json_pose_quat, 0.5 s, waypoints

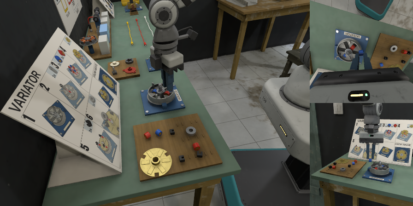R 541 34 90, -1 1 -100, -53 85 1, 13. Camera 531 534 451, 9 -75 -66, -100 -4 -9
{"arm": {"position": [0.541, 0.034, 0.090], "rotation": [0.004, 0.274, -0.962, -0.007], "gripper": 0.013}}

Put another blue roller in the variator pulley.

{"arm": {"position": [0.556, -0.021, 0.068], "rotation": [0.002, 0.363, -0.932, -0.003], "gripper": 0.000}}
